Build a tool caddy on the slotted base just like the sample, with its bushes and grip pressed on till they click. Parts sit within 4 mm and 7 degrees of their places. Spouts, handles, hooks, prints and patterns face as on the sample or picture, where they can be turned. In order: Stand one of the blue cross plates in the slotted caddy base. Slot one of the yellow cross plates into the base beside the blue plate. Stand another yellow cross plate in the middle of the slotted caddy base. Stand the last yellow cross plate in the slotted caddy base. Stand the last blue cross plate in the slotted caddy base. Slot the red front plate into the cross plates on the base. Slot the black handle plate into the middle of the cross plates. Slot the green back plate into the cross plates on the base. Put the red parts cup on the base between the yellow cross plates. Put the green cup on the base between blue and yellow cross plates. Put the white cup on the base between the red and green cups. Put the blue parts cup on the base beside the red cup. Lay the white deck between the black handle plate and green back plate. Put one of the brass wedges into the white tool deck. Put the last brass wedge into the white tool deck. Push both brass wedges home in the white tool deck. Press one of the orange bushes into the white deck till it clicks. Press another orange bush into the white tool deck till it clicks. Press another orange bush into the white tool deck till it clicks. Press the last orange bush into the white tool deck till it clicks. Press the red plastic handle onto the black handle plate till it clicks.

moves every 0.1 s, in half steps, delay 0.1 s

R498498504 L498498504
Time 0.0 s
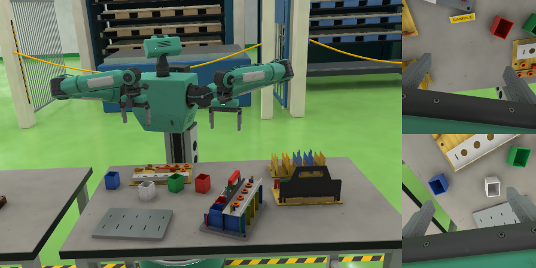C520 R423625638501600500594499466110e334584666 L522629616500600500406500535110e594579675

B500502502
B500509507
B499518514
B499526521
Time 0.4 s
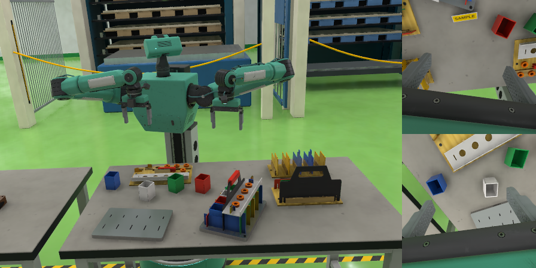C520 R428624637501600500595499468110e340584662 L527629616500600500406500533110e599579677

B498534528
B497542534
B497548539
B497553544
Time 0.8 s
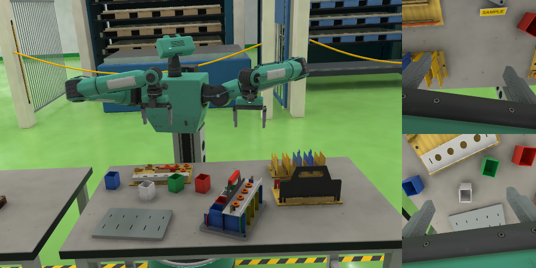C520 R457624630501600500597499477110e366584646 L557629620500600500403500523110e622579687

B496558548
B495562550
B495563552
R499498504 B495564553
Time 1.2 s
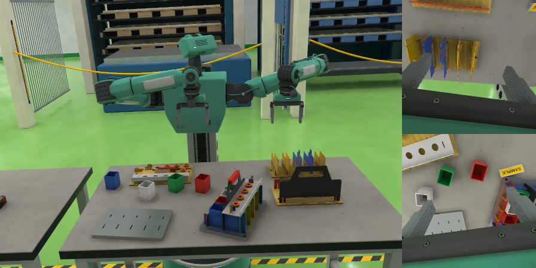C520 R500625626501600500600499493110e408584628 L601629631500600500400500508110e654580708

B495564552
B495563551
B496559549
B496556546
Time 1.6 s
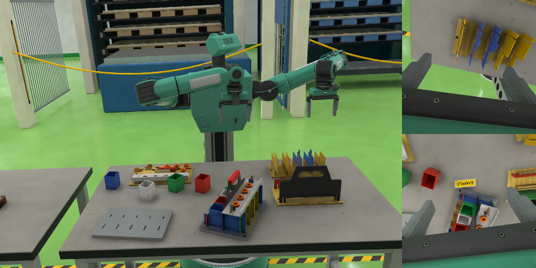C520 R550625629500600500599500510110e453584615 L649629652500600500400500490110e684579734

B497551542
B497545537
B498538532
B498531526
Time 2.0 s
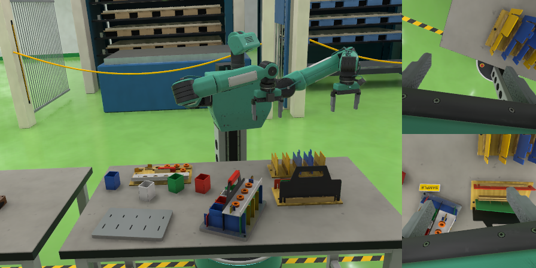C520 R578625635500600500598500520110e487584611 L673629668500600500402499480110e703579755

B499523519
B500514511
hold
hold
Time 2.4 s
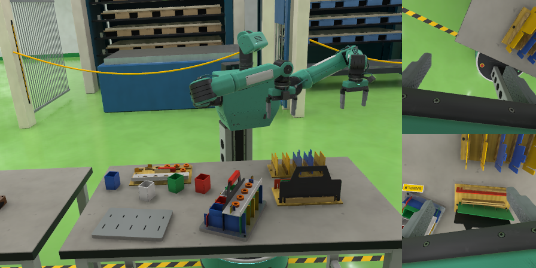C520 R588624638500600500597500524110e498584611 L683629674499600500403499477110e709579763

hold
hold
hold
hold
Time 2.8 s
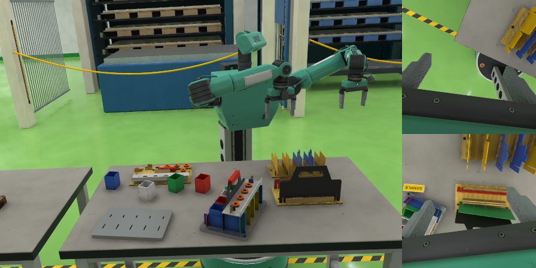C520 R588625638501600500597499524110e499584611 L682629674500600500403500477110e709579763

hold
hold
E498500
E484498
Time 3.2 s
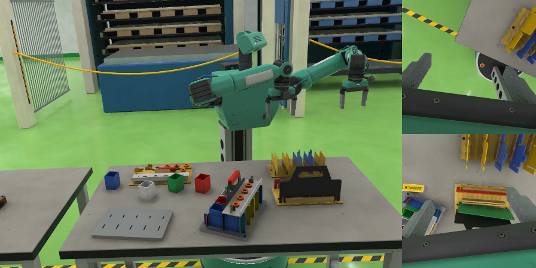C520 R587625638501600500597499524110e499584611 L682629674500600500403500477110e709579763

E457494
E423489
E393484
E370481
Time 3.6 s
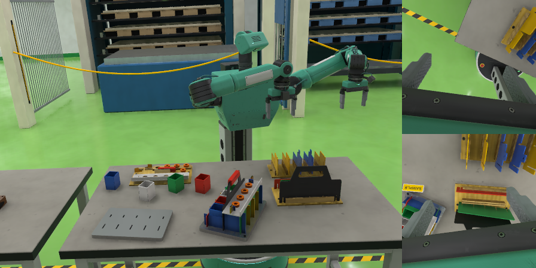C520 R588625638501600500597499524110e499584611 L682629674500600500403500477110e709579763

E359480
E361480
E376482
E402486
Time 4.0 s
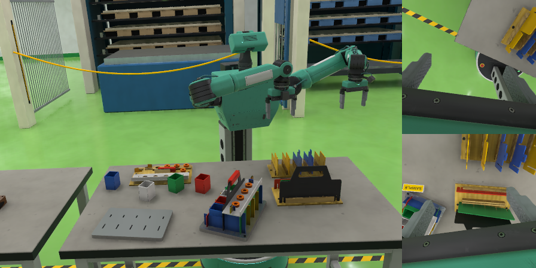C520 R587625638501600500597499524110e499584611 L682629674500600500403500477110e709579763

E437491
R498498502 L498498502
hold
hold
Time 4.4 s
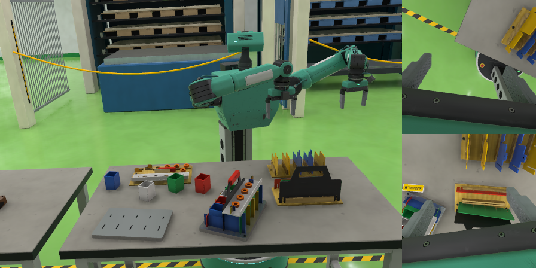C520 R588624638501600500597499524110e499584611 L682629674500600500403500477110e709579763

hold
hold
hold
R498502502500508500500
R502506504500516500500
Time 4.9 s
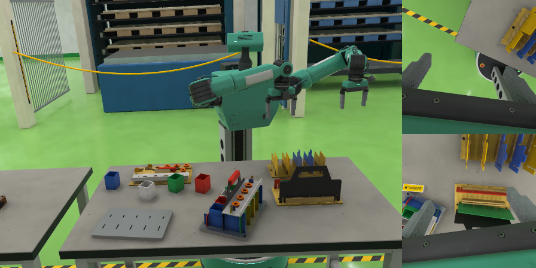C520 R588625638501600500598499521110e499584611 L682629674500600500403500477110e709579763

R505510506500526500500
R507512507500534500500
R507514507500536500500
R507514507500536500500
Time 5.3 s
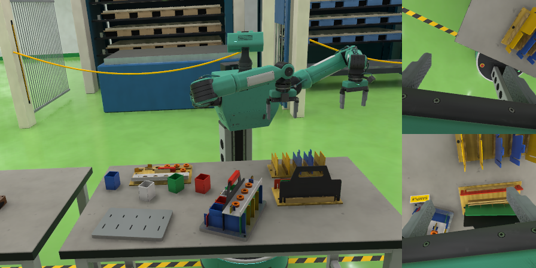C520 R590628639500600500600500494110e501583611 L682629674500600500403500477110e709579763

R507514507500538498500
R507514507498538498500
R507514507500536500500
R507512507500536500500
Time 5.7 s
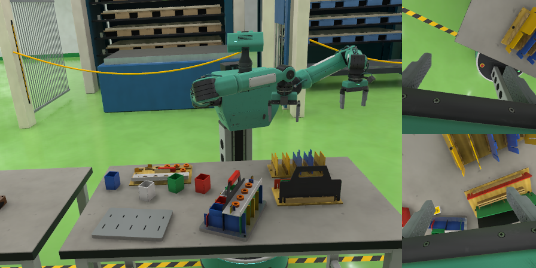C520 R592631640501600500595499469110e503583611 L682629674500600500403500477110e709579763

R507514507500538500500
R507514507500538500500e513490505
R507514507500536500500
R507514507500536498460
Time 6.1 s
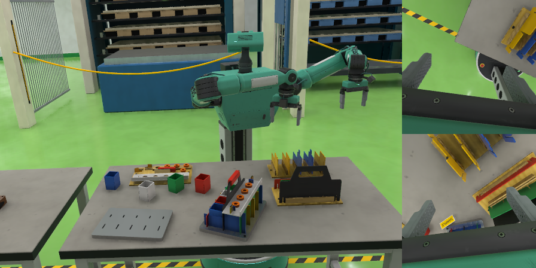C520 R594635641500600500582500443110e505581612 L682629674500600500403500477110e709579763

R507514507500538498460
R507514507500538500460
R507514507500538500460
R507514507498536500466
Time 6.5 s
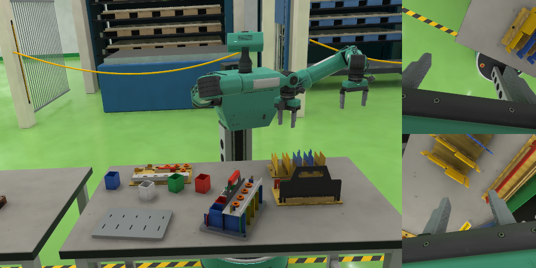C520 R596638642501600500562500422038e507580612 L682629674500600500403500477110e709579763

R507514507498536500500
R507514507500538500500
R507514505500538498500
R507514507500536498500
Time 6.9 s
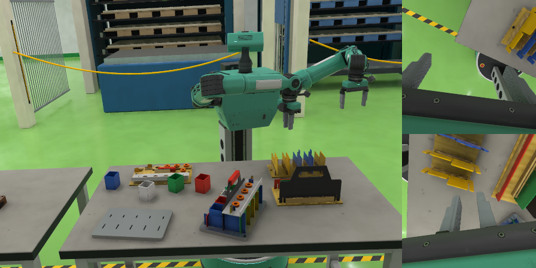C520 R598642643501600500537499407024e510579613 L682629674500600500403500477110e709579763

R507514507500536500500
R507514507500538500500e515490506
R507514507500538500500
R507514507500538500500
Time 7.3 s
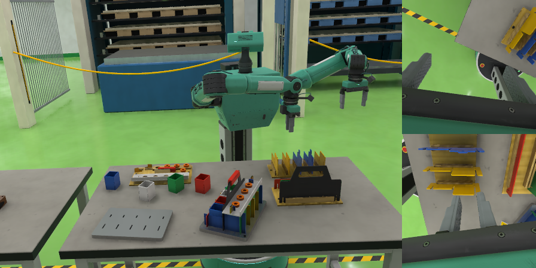C520 R601646645500600500505500400024e513578614 L682629674500600500403500477110e709579763

R507514507500536498500
R507514507500536500500
R507514507500538500500
R507514507500538500500
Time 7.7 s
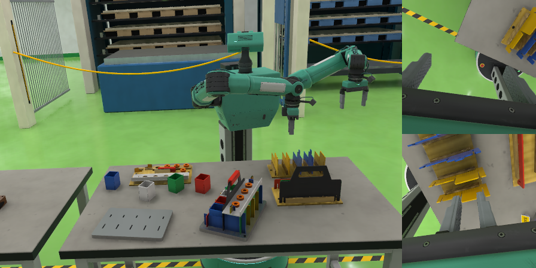C520 R603649646501600500477500403024e516577615 L682629674500600500403500477110e709579763

R507514507500536500500
R507512507500536498500
R507514507498538498500
R507514507498538500500
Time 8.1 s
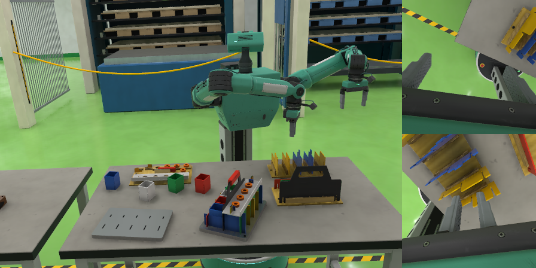C520 R605653647501600500453500412024e518576616 L682629674500600500403500477110e709579763

R509514507500536500500
R509514505500536500500
R507514505500538500500
R507514507500538500500
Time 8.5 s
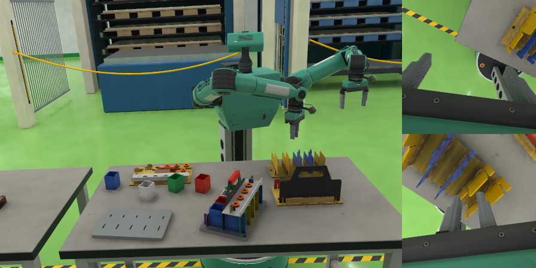C520 R607656648500600500430500429024e522576617 L682629674500600500403500477110e709579763

R507514507500536500500
R507514507500536498500
R507514507500538498500
R507512507500538500500e519490510
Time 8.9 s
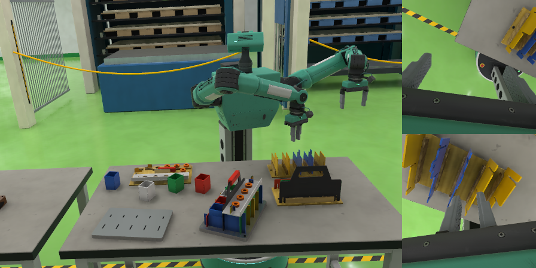C520 R609660650501600500411501455024e525575618 L682629674500600500403500477110e709579763

R507514507500538500500
R507514507500538500500
R507514507500536500500
R507514505500536500500
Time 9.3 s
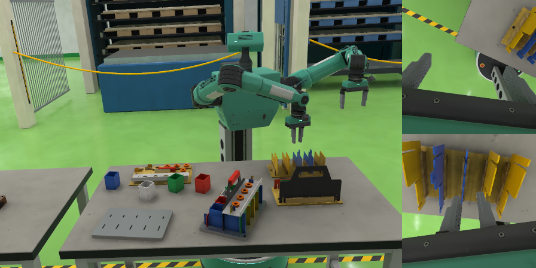C520 R611663651501600500402501479024e529573620 L682629674500600500403500477110e709579763

R507512507500534500500
R505510508498528500500
R502506504498520500500
R502504502500514498500
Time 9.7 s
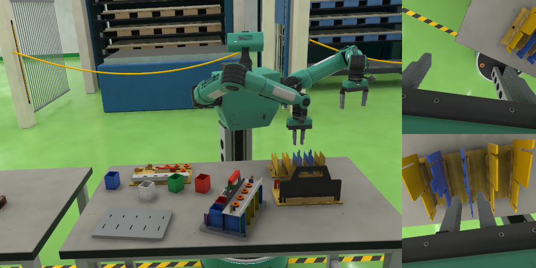C520 R613666652500600499400500501024e533573622 L682629674500600500403500477110e709579763

hold
hold
R496498502
hold
hold
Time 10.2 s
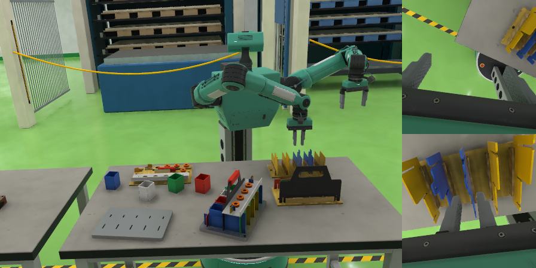C520 R613666652501600500400501504024e533573622 L682629674500600500403500477110e709579763

hold
R496496502
hold
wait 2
R500516504
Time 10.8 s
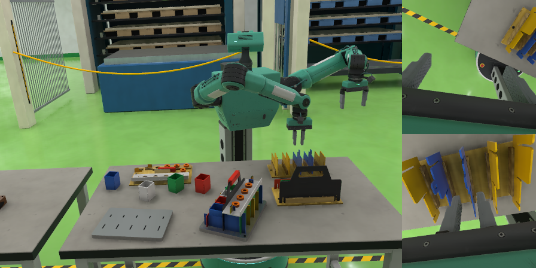C520 R613666652501600500400501504024e532572622 L682629674500600500403500477110e709579763

R500532504500498502500
R500540504
R500540502
R498540500
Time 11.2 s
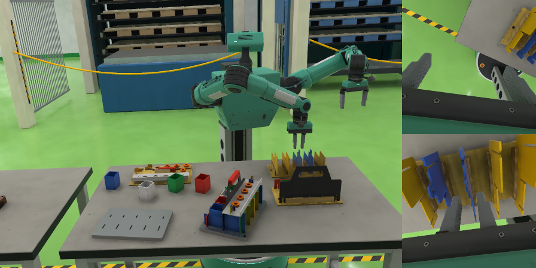C520 R614673652500600500400500503024e536577621 L682629674500600500403500477110e709579763

R496540500
R498536502
R498528502
R498514502
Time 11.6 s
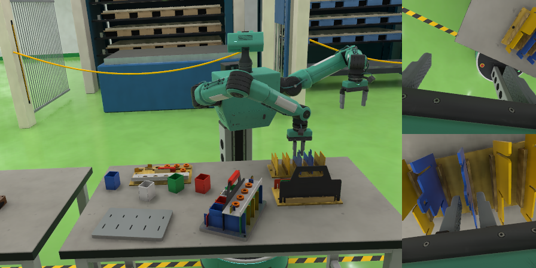C520 R614682652500600500400500503024e538581621 L682629674500600500403500477110e709579763

hold
hold
R496498500500500498476
hold
